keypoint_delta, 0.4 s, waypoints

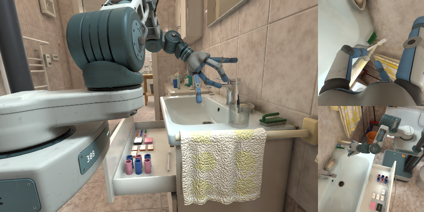R 242 64 651, 70 64 -30, 9 -51 -86, 35, tips 0 -27 157, 124 0 138, 0 27 157, -124 0 138. Camera 995, -1 22 97, 100 5 0

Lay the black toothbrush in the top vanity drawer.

R553549477502496497500502504t500500500i500500500m500501500r500500500
